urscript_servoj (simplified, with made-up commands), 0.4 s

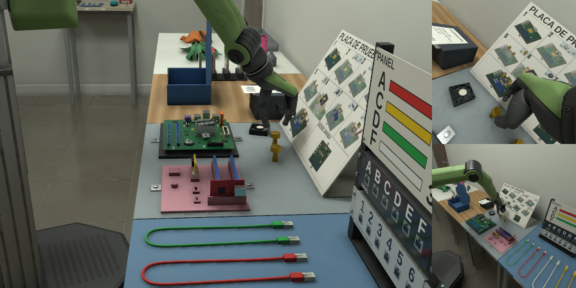R joints -55 120 87 -1 125, 512 -494 867, 0 0 -100, 100 -9 0, 22, tips 15 21 125, 15 73 126, 6 44 74, -10 41 66. Torso joints 665. Base. Camera -95 -1434 1273, 39 83 -39, 91 -42 2
servoj([-0.9638, 2.1030, 1.5256, -0.0201, 2.1731])
rq_move(195)
set_thumb([0.015, 0.021, 0.125])
set_index([0.015, 0.073, 0.126])
set_middle([0.006, 0.044, 0.074])
set_ring([-0.010, 0.041, 0.066])
set_torso([0.665])
set_base([0.000, 0.000, 0.0000])

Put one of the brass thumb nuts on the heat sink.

servoj([-0.9497, 2.0947, 1.5236, -0.0090, 2.1644])
rq_move(196)
set_thumb([0.015, 0.021, 0.124])
set_middle([0.006, 0.043, 0.075])
set_torso([0.652])
